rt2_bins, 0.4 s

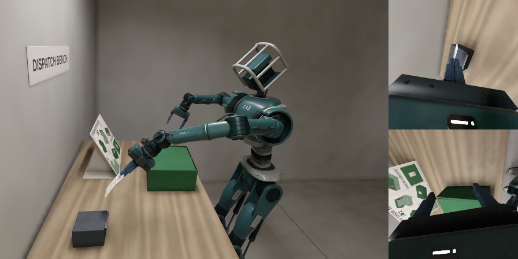R 395 -442 237, 41 -1 -91, -91 2 -41, 90. L 703 265 235, 70 0 -71, -71 1 -70, 0. Base. Camera 677 1237 733, -24 -93 -29, -97 21 10

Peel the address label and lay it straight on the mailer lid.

0 128 128 128 128 128 128 47 83 53 132 128 131 127 254 128 128 128
